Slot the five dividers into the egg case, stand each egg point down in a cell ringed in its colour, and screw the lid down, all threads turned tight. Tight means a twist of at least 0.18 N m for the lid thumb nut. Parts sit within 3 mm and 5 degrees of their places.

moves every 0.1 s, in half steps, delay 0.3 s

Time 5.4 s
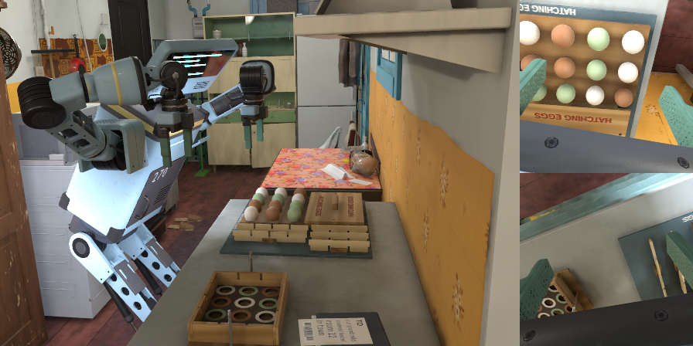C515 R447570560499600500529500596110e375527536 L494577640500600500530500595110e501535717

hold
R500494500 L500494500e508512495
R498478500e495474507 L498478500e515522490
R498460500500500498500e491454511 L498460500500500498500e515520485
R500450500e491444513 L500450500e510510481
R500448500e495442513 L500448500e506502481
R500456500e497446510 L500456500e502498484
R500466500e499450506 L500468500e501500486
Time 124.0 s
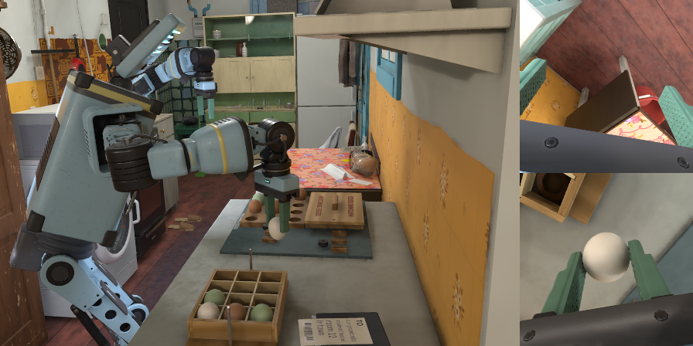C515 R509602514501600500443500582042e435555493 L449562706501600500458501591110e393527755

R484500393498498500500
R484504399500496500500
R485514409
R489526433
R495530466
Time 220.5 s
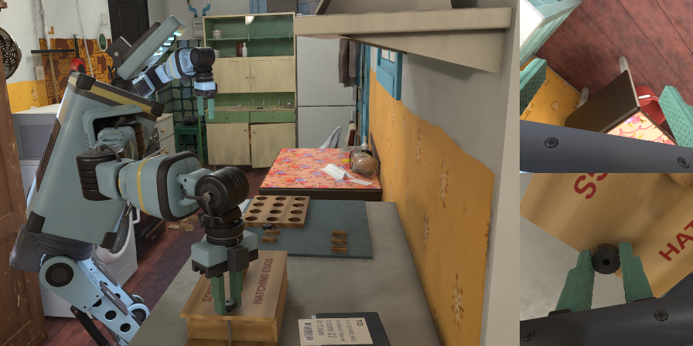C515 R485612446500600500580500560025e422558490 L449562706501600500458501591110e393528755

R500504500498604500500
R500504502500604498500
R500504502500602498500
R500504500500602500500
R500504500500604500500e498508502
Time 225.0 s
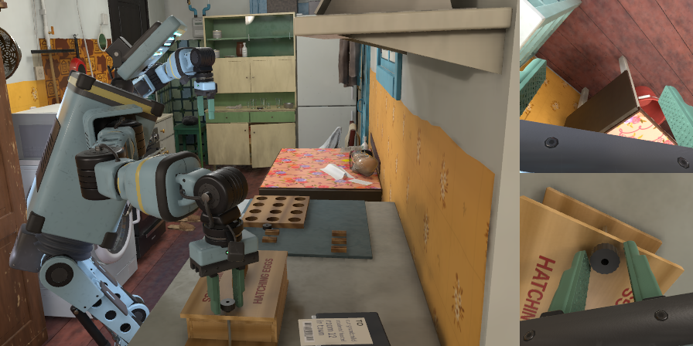C515 R485612446500600500418500443034e422558490 L449562706500600500458500591110e393528755

R500500500500596500500
R500500500498606500492
R498500498498608500500e498506500
R498500498500608500500
R498500500500608500500
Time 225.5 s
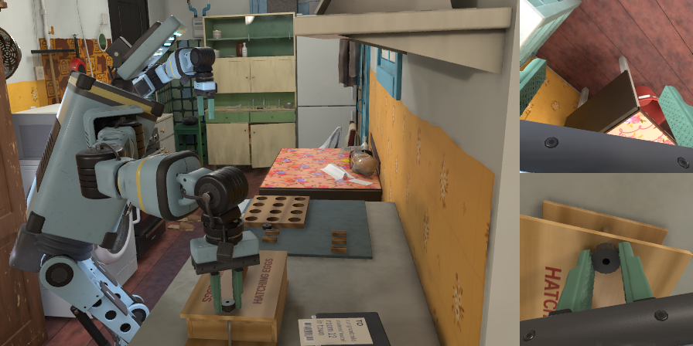C515 R485612446500600500403500477025e422558490 L449562706500600500458500591110e393528755

R498500500498606500500
R498500500498606500500
R498500500498608500500e498504500
R498500500498608500500
R498500500498608498500
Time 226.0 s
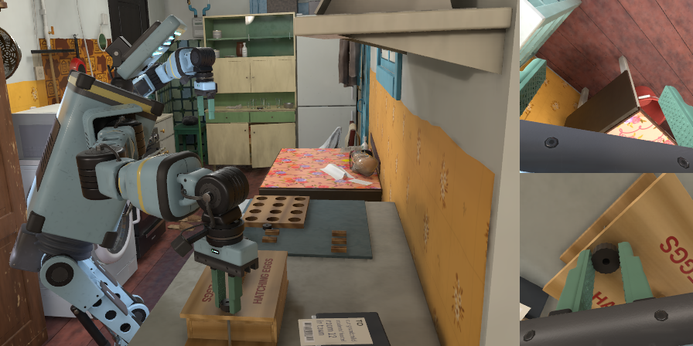C515 R485612446500600500429500570025e422558490 L450562706500600500458500591110e393527755

R498500500498608498500
R498500500498606500500e500508500
R498500500500606500500
R498500500500608500500
R498500500498608500500
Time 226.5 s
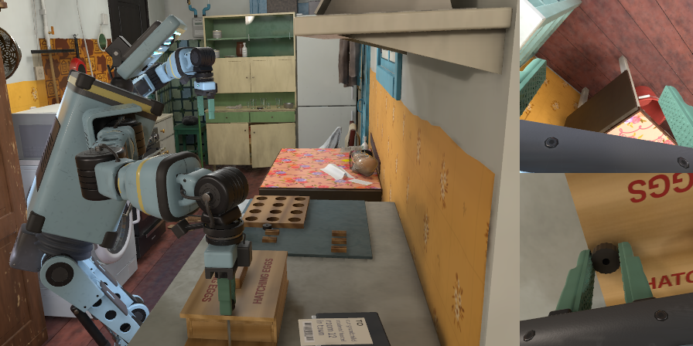C515 R485612446501600500522500597025e422558490 L449562706500600500458500591110e393527755

R498502502498606500500
R498502502500606500500
R498502502500608500500
R498502502500608500500e500510500
R500502502500608500500
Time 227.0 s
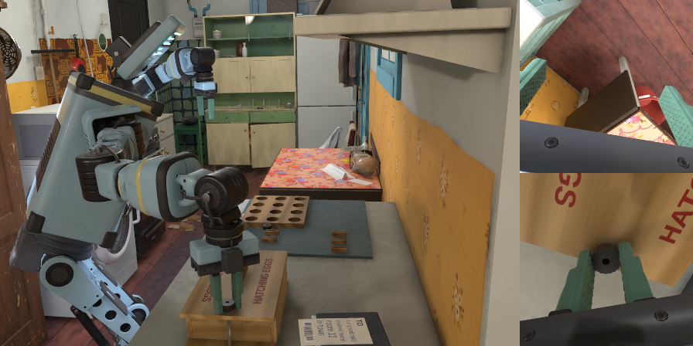C515 R485612446500600500594500533025e422559490 L449562706501600500458500591110e393527755

R500502502498608498500
R500502502498606498500
R500502502500606500500
R500502502500608500500
R500502502498604498500e496506498
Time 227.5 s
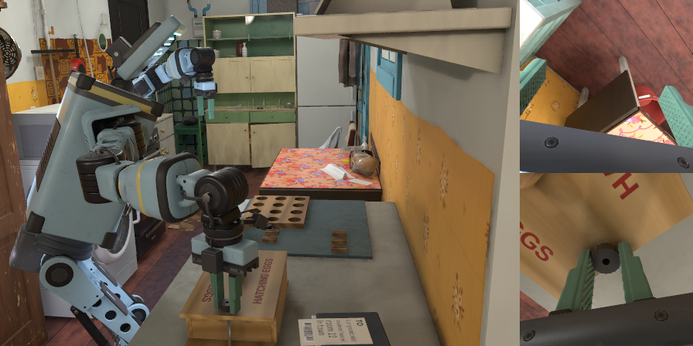C515 R485612446500600500578500438025e422560490 L449562706501600500458500591110e393528755

R500502500498584498500
R500500500500560500500
R500500500500534500500
hold
hold
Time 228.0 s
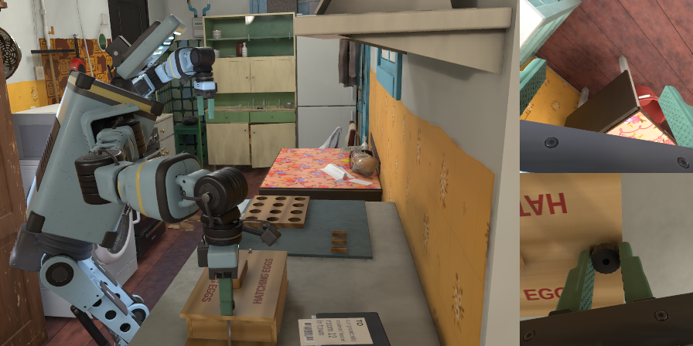C515 R485612446500600500496500400025e422560490 L449562706501600500458500591110e393527755

hold
R502500500500476500510
R502500500500450500500
R502500500500424500500
R500500500500404500500
